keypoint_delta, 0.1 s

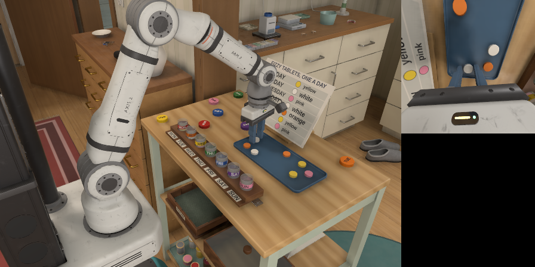R 168 608 913, 0 100 0, -73 0 -69, 28. Base. Camera 627, -1 54 84, 100 2 0

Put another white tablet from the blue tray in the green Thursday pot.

R500500500493500494507500507 B500500500
